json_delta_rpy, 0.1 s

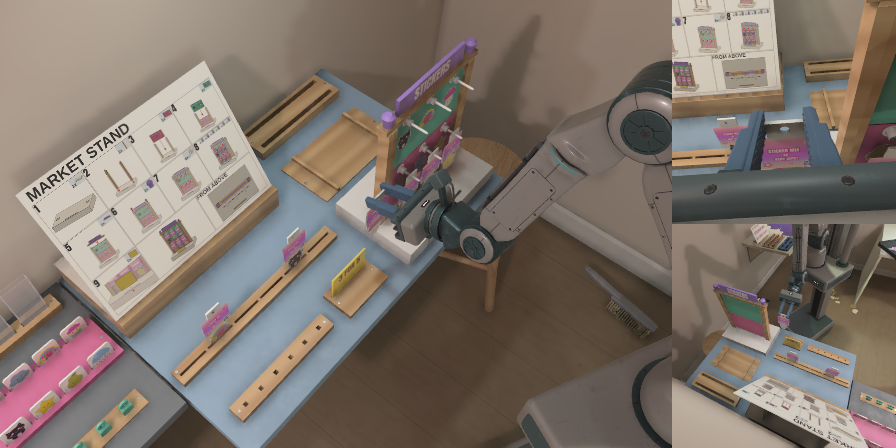R 580 278 241, 84 42 -34, 45 -89 0, 31. Base. Camera -56 643 1218, 52 -23 -83, -40 -92 1

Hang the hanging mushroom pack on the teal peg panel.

{"arm": {"position": {"x": 4.4, "y": -22.6, "z": 7.4}, "grip": 0.27}}
